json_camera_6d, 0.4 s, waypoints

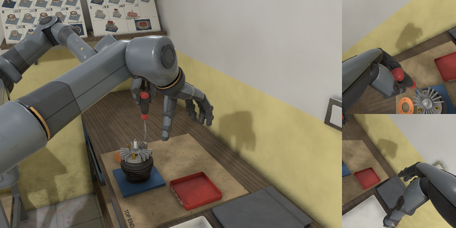R 28 29 681, 1 90 44, 68 -33 66, 96, tips 17 -13 122, 29 106 123, 6 107 125, -18 107 121. L -98 -50 1005, 1 91 42, -76 28 -59, 21, tips 16 -27 123, 25 -68 125, 6 -63 124, -13 -40 61. Base. Camera 738, -2 -90 -43
{"right": {"position": [0.028, 0.029, 0.681], "rotation": [-0.735, -0.285, 0.615, 0.678, -0.329, 0.658], "gripper": 0.096, "thumb": [0.017, -0.013, 0.122], "index": [0.029, 0.106, 0.123], "middle": [0.006, 0.107, 0.125], "ring": [-0.018, 0.107, 0.121]}, "left": {"position": [-0.098, -0.050, 1.005], "rotation": [0.655, 0.311, -0.688, -0.755, 0.278, -0.594], "gripper": 0.021, "thumb": [0.016, -0.027, 0.123], "index": [0.025, -0.068, 0.125], "middle": [0.006, -0.063, 0.124], "ring": [-0.013, -0.040, 0.061]}, "base": [0.000, 0.000, 0.000]}

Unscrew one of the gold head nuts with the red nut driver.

{"right": {"position": [0.029, 0.030, 0.681], "rotation": [-0.736, -0.279, 0.617, 0.677, -0.331, 0.657], "gripper": 0.096, "thumb": [0.017, -0.013, 0.122], "index": [0.029, 0.106, 0.124], "middle": [0.006, 0.107, 0.125], "ring": [-0.018, 0.107, 0.121]}, "left": {"position": [-0.097, -0.051, 1.006], "rotation": [0.994, -0.052, 0.100, 0.112, 0.424, -0.898], "gripper": 0.007, "thumb": [0.018, -0.042, 0.119], "index": [0.024, -0.059, 0.122], "middle": [0.006, -0.057, 0.122], "ring": [-0.013, -0.041, 0.058]}, "base": [0.000, 0.000, -0.001]}
